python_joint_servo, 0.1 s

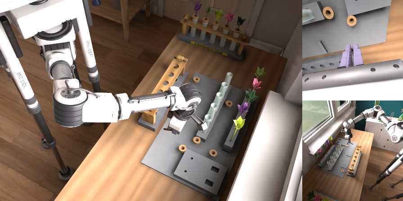R joints 24 107 -101 103 110 -80 49, 670 210 900, -10 -5 -99, 43 -90 0, 7. Torso joints 623. Base. Camera 1083 -234 1880, -47 37 -80, 60 80 1
arm.servo_j([0.419, 1.871, -1.769, 1.795, 1.911, -1.393, 0.856])
arm.gripper.move(0.007)
torso.move(0.623)
base.move(0.000, 0.000, 0.000)

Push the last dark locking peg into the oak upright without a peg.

arm.servo_j([0.349, 1.850, -1.780, 1.712, 2.022, -1.514, 0.833])
arm.gripper.move(0.000)
